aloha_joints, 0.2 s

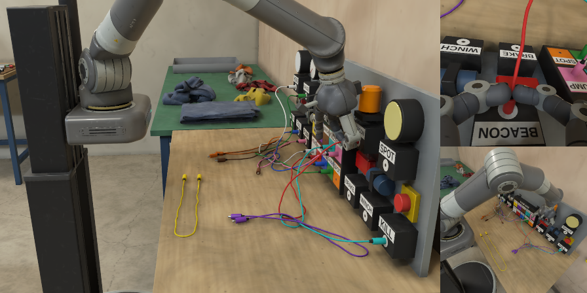R joints 58 45 51 94 -44 52 -111, 676 -188 210, 27 13 -95, -12 99 10, 0, tips 0 -15 158, 30 95 176, 0 9 160, -30 95 177. Torso joints 797. Base. Camera 293 -1254 573, 6 95 -32, 100 -7 -1
[1.006, 0.784, 0.886, 1.635, -0.761, 0.901, -1.929, 0.00, 0.000, -0.015, 0.158, 0.030, 0.095, 0.176, 0.000, 0.009, 0.160, -0.030, 0.095, 0.177, 0.797, 0.000, 0.000, 0.000]

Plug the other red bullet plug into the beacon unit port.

[1.012, 0.777, 0.892, 1.644, -0.759, 0.901, -1.934, 0.00, 0.000, -0.015, 0.156, 0.030, 0.114, 0.165, 0.000, 0.010, 0.157, -0.030, 0.110, 0.168, 0.797, 0.000, 0.000, 0.000]
